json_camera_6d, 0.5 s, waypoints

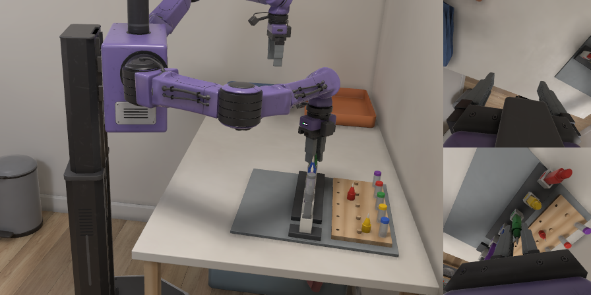R 256 27 1459, -3 93 37, 80 -20 56, 20. L 183 -305 1815, -4 92 38, 11 38 -92, 94. Base. Camera 1506, 4 -92 -38
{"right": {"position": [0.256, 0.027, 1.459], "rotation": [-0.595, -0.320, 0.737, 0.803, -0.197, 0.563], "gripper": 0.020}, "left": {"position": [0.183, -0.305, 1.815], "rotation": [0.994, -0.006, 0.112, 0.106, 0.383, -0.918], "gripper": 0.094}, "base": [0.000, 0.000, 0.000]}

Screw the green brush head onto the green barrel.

{"right": {"position": [0.255, 0.028, 1.460], "rotation": [0.584, -0.288, 0.759, 0.811, 0.245, -0.531], "gripper": 0.000}, "left": {"position": [0.182, -0.305, 1.815], "rotation": [0.994, -0.006, 0.112, 0.106, 0.383, -0.918], "gripper": 0.094}, "base": [0.000, 0.000, 0.000]}
